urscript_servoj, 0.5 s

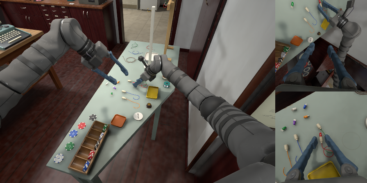R joints 48 29 -36 62 -142 74 -45, 747 -265 19, 47 33 -82, 58 -82 0, 28. L joints 77 9 -63 71 -117 98 22, 581 -121 239, -9 -58 -81, -6 -81 59, 50. Camera 96 -28 629, 67 -24 -71, -35 -94 0
servoj([0.8394, 0.5090, -0.6323, 1.0906, -2.4779, 1.2951, -0.7896]) # right
rq_move(197) # right
servoj([1.3361, 0.1540, -1.0915, 1.2400, -2.0473, 1.7098, 0.3911]) # left
rq_move(152) # left

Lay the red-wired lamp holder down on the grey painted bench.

servoj([0.8893, 0.6064, -0.6566, 1.2534, -2.4724, 1.4247, -0.7353]) # right
rq_move(153) # right
